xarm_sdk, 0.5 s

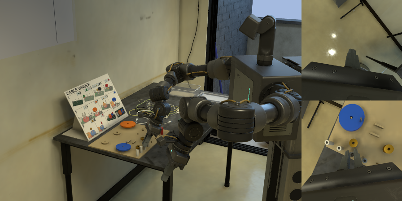R 517 -307 41, 43 2 -90, 5 -100 0, 13. L 507 291 202, 42 0 -91, 0 -100 0, 0. Base. Camera 699 1454 925, -11 -93 -34, -99 12 0
right.set_servo_cartesian([517.5, -306.7, 41.0, 179.8, -25.3, 3.2])
right.set_gripper_position(98)
left.set_servo_cartesian([507.2, 290.6, 202.1, -179.8, -24.8, 0.0])
left.set_gripper_position(0)
base.move(0.0, 0.0, 0.0)

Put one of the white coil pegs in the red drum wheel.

right.set_servo_cartesian([510.3, -320.9, 83.6, 179.9, -25.3, 4.8])
right.set_gripper_position(0)
